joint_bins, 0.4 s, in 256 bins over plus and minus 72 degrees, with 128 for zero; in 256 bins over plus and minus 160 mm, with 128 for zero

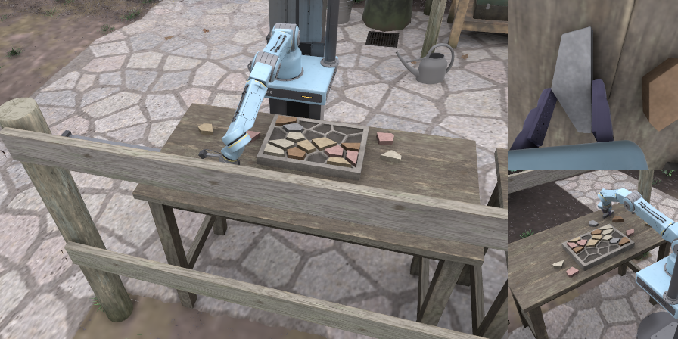R joints -6 72 -13 43 -27 68 -125, 797 -48 25, 15 -34 -93, -92 -40 0, 44. Torso joints 521. Base. Camera 1856 490 1184, -68 -26 -69, -31 95 -6

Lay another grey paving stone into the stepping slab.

128 128 128 128 128 128 128 120 128 128 128 128
